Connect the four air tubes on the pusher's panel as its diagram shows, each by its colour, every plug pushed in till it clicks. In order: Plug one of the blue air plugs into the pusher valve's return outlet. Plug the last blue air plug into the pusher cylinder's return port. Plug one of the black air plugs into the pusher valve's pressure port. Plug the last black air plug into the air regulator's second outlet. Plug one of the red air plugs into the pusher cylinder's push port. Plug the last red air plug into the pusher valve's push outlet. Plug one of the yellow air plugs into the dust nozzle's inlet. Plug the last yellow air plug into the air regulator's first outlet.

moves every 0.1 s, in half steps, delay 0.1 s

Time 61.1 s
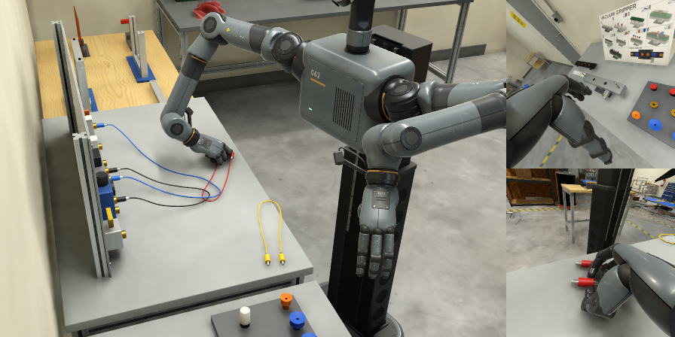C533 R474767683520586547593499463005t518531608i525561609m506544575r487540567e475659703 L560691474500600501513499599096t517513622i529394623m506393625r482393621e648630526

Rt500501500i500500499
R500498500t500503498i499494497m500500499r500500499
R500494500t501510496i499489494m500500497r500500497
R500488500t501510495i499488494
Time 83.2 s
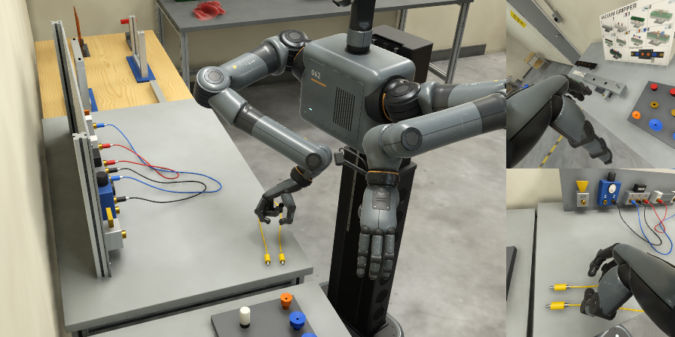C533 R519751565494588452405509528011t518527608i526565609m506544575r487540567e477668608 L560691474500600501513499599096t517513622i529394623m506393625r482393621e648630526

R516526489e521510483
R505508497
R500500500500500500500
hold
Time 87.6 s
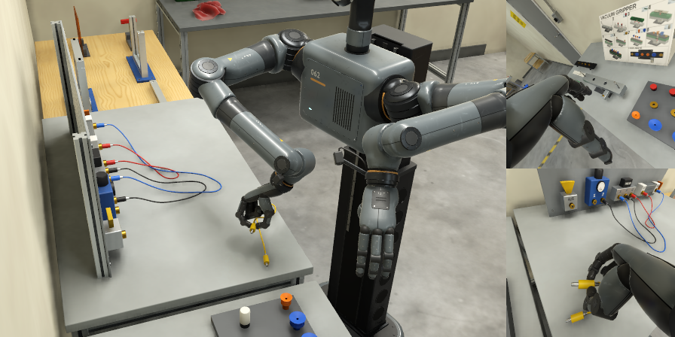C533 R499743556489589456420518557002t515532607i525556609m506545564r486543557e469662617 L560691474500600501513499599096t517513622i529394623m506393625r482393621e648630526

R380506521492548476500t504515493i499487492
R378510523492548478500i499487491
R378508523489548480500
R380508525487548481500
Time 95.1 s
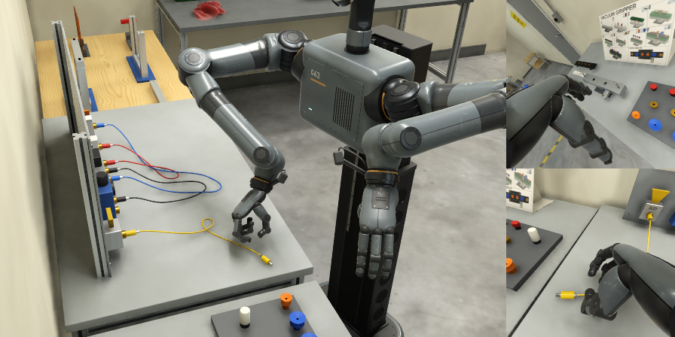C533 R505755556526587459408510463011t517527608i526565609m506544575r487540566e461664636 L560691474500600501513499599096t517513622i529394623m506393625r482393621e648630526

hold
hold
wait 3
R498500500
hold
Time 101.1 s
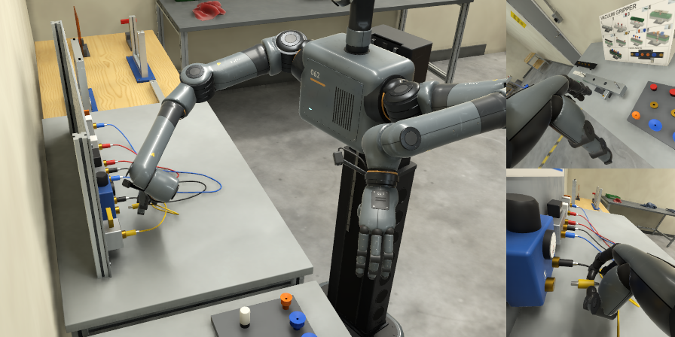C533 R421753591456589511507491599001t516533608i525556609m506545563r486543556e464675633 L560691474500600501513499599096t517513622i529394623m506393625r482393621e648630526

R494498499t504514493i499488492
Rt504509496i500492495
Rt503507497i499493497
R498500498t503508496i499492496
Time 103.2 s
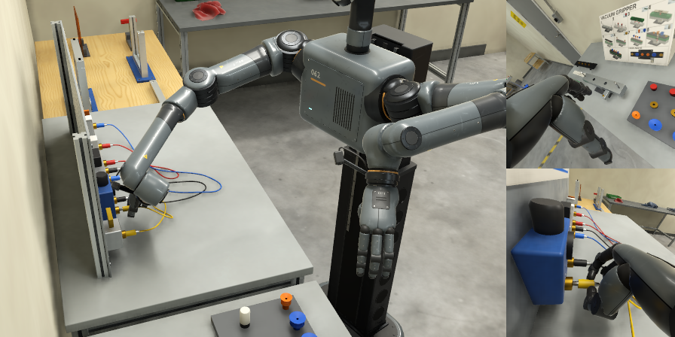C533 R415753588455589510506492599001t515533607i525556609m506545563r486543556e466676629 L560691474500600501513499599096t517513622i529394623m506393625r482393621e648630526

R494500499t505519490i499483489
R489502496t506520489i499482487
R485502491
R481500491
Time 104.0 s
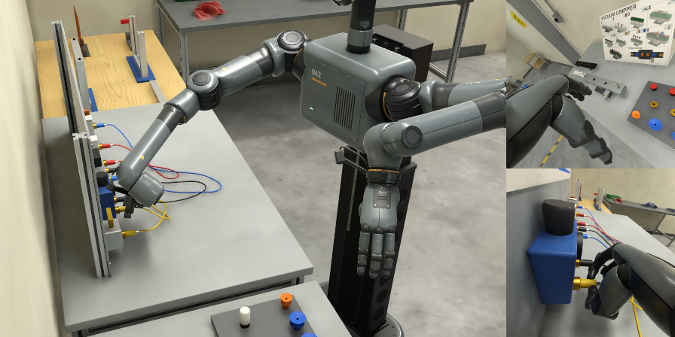C533 R412753587456589511507491599000t513535606i525556609m506545563r486543556e468677625 L560691474500600501513499599096t517513622i529394623m506393625r482393621e648630526

R493502495 L496502497
R498500498
R502502500
R504502503
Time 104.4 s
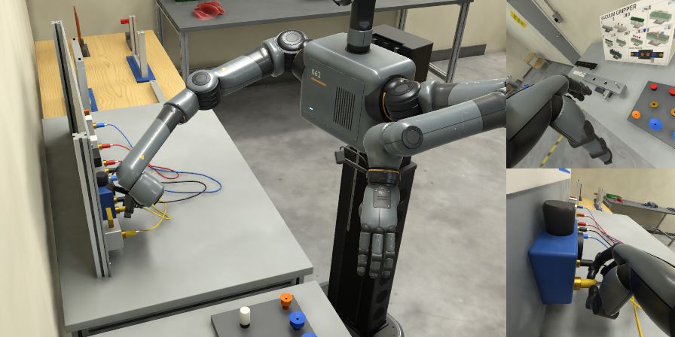C533 R412753587455589510506492599000t513535607i525556609m506545563r486543556e467677625 L560691474500600501513499599096t517513622i529394623m506393625r482393621e648630526

R504500503 L498500498
hold
Rt506516491i499483488 L500500500
Rt506518490i498481487
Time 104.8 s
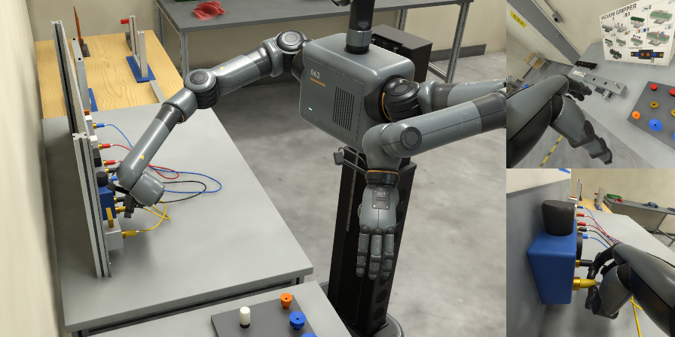C533 R412753587455589510506492599000t514535607i525556609m506545563r486543556e467676626 L560691474500600501513499599096t517513622i529394623m506393625r482393621e648630526

Rt505514493i499485491
R500502500t502505498i500495497
Rt500499500i500501500
Rt500499500i500501500
R502498500t500498500i500502500
R514474502t500498500i500502500
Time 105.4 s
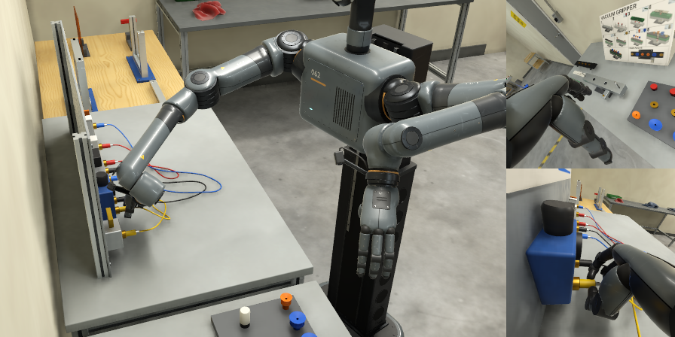C533 R412753587455589510506492599002t513533607i525558609m506545563r486543556e467676626 L560691474500600501513499599096t517513622i529394623m506393625r482393621e648630526

R529448509t501494501i501507499m500500502r500499502
R547428531t502494501i501507500m500500506r500498505
R562424552t503496500m500498507r500497506e468428578
R569428569i500502500m500499508r500498507e473404570
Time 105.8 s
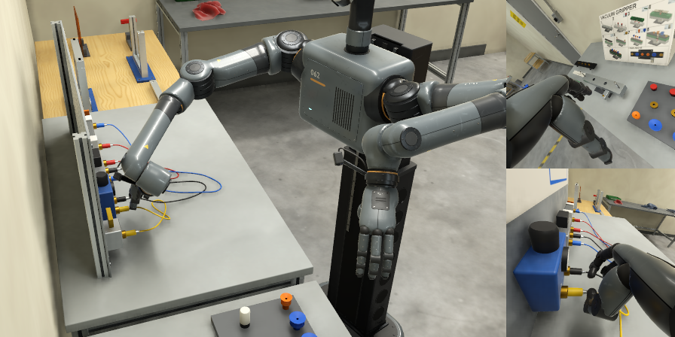C533 R418744590455589510506492600009t514528608i525563609m506545565r487542558e462670635 L560691473500600501513499599096t517513622i529394623m506393625r482393621e648630526

R570434577t502500500r500499505e487398563
R569438579m500501504r500500504e497402560
R564442572e507406552
R547458555e510432534
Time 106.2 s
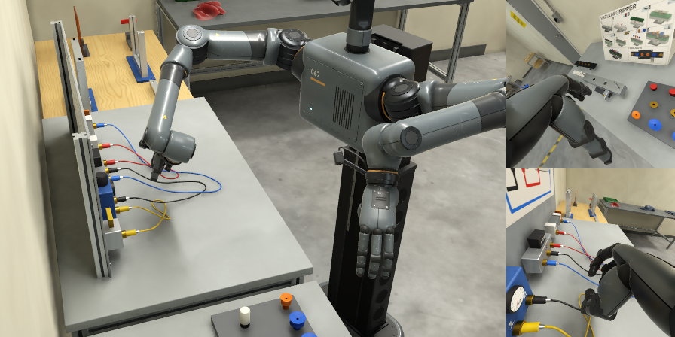C533 R433729605455589509505493600011t517527608i526565609m506544573r487540565e459649649 L560691474500600501513499599096t517513622i529394623m506393625r482393621e648630526

R527476533m500500501e509456518
R510490514e505478505
hold
hold
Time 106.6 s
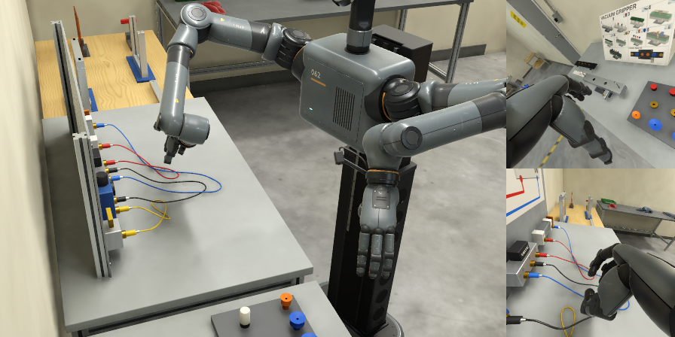C533 R440723613455589509506492600011t517527608i526565609m506544575r487540566e461638654 L560691474500600501513499599096t517513622i529394623m506393625r482393621e648630526

R500500500
hold
hold
R502500500
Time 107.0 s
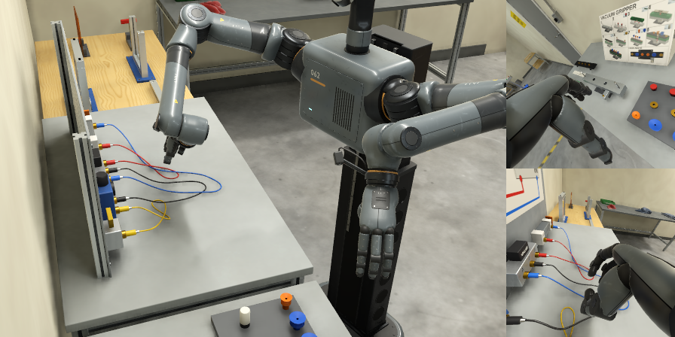C533 R440723613456589510506492599011t517527608i526565609m506544575r487540566e461638654 L560691474500600501513499599096t517513622i529394623m506393625r482393621e648630526

R502500500
hold
hold
hold
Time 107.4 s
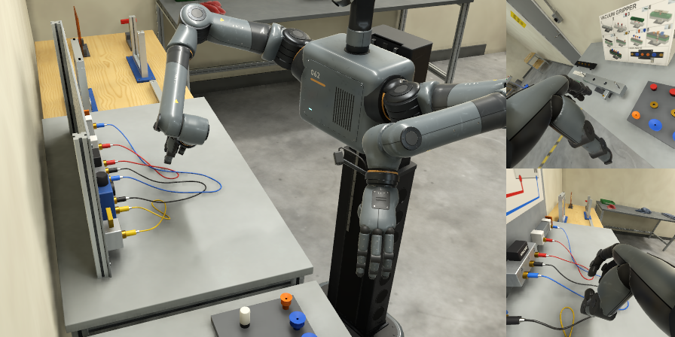C533 R440723613456589510506492599011t517527608i526565609m506544575r487540566e461638654 L560691474500600501513499599096t517513622i529394623m506393625r482393621e648630526

hold
hold
hold
hold
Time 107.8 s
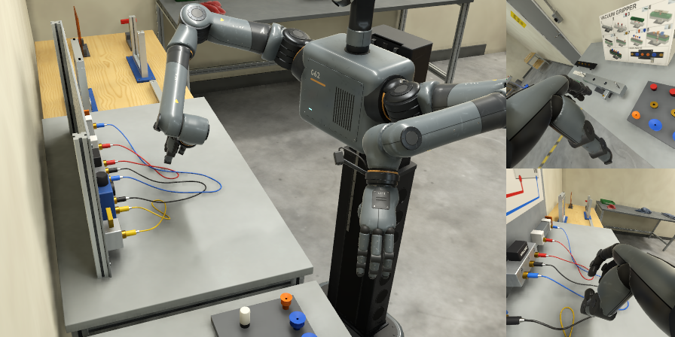C533 R440723613456589510506492599011t517527608i526565609m506544575r487540566e461638654 L560691474500600501513499599096t517513622i529394623m506393625r482393621e648630526

hold
hold
hold
hold
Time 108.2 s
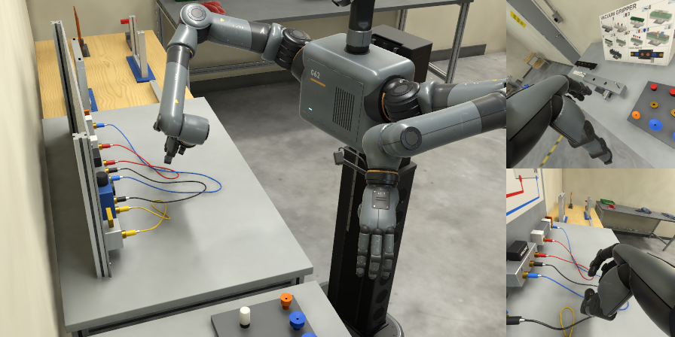C533 R440723613456589510506492599011t517527608i526565609m506544575r487540566e461638654 L560691474500600501513499599096t517513622i529394623m506393625r482393621e648630526

done
